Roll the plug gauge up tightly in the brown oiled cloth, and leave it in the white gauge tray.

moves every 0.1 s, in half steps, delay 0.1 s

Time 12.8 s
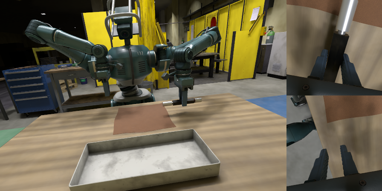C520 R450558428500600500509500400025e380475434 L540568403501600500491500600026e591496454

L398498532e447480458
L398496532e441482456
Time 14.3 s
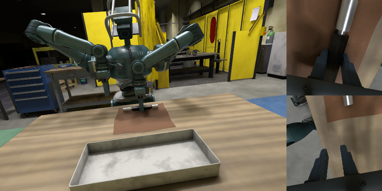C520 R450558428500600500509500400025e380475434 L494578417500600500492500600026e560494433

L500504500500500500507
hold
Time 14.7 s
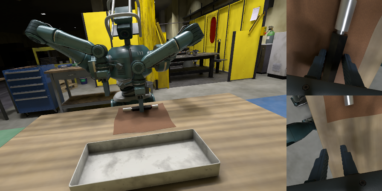C520 R450558428500600500509500400025e380475434 L494578417500600500492500600033e560494433

L520476502
L537462509500500500487
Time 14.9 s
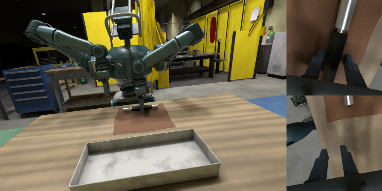C520 R450558428500600500509500400025e380475434 L495577417500600500492500600040e561493433

L553456520
R508506501 L566466537
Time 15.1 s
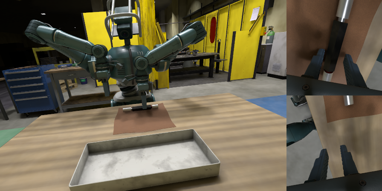C520 R450558428500600500509500400025e380475434 L499573418500600500492500600034e565492436

R520520502 L576482553e575486557
R534536502 L575502559e569494556
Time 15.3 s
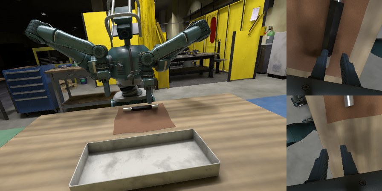C520 R452560428500600500508500400025e383475433 L508569425500600500492500600025e576489444

R544546502 L563514552
R548550503 L550520540
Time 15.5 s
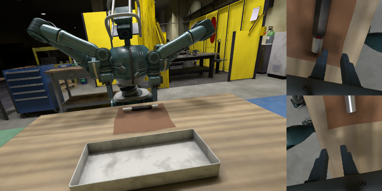C520 R455563429500600500509500400025e386474431 L514570429500600500492500600025e580489447

R544548502 L534520527
R536538503 L519514516
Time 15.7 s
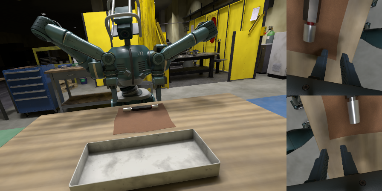C520 R460568429500600500509500400025e394474426 L518572433500600500492500600025e585490451

R526528503
R518518503
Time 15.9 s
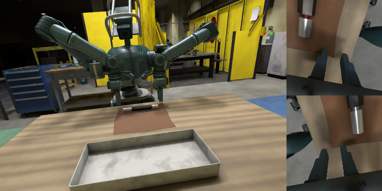C520 R463572429500600500509500400025e400475422 L520573434500600500492500600025e587491452

hold
hold
